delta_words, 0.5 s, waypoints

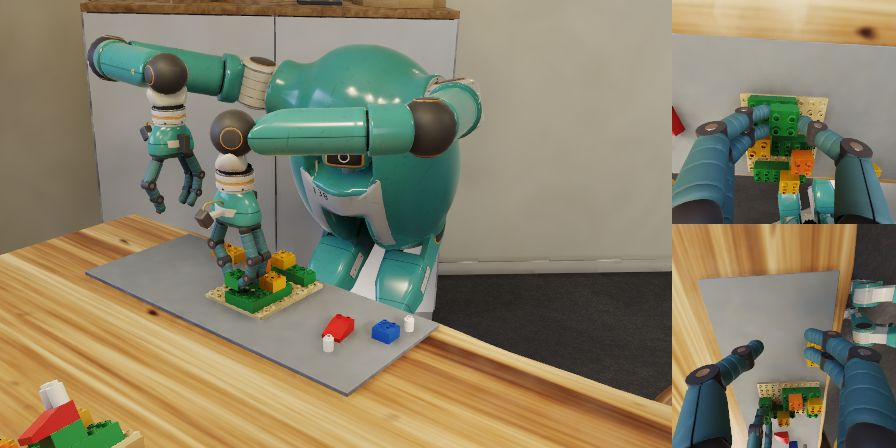R -291 428 1229, 0 100 0, 61 0 79, 45, tips 0 -31 145, 12 30 147, -12 30 146. L -148 485 1039, 0 100 1, -79 0 61, 26, tips 0 22 145, 12 -21 146, -12 -21 146. Base. Camera 552, 1 36 93, 100 -3 0

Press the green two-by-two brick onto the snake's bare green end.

R right 0 close 1t500500500i500500500m500500500 L left 1 down 6 tipnear 1 close 14t500485495i500512496m500512496 B500500500
